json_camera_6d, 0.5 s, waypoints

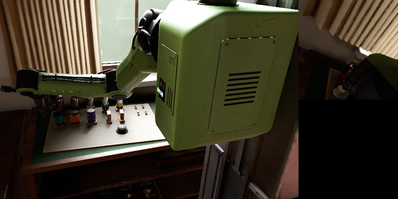R -400 41 987, -8 81 59, 6 -59 81, 30, tips 15 24 124, 23 69 125, 6 69 125, -10 41 66. Base. Camera 569, 3 -90 -43
{"arm": {"position": [-0.400, 0.041, 0.987], "rotation": [-0.995, -0.097, 0.005, 0.061, -0.585, 0.809], "gripper": 0.030, "thumb": [0.015, 0.024, 0.124], "index": [0.023, 0.069, 0.125], "middle": [0.006, 0.069, 0.125], "ring": [-0.010, 0.041, 0.066]}, "base": [0.000, 0.000, 0.000]}

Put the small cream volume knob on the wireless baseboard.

{"arm": {"position": [-0.408, 0.040, 1.049], "rotation": [-0.823, -0.254, 0.508, 0.567, -0.408, 0.715], "gripper": 0.030, "thumb": [0.015, 0.025, 0.125], "index": [0.023, 0.070, 0.126], "middle": [0.006, 0.069, 0.125], "ring": [-0.010, 0.041, 0.066]}, "base": [0.000, 0.000, 0.000]}
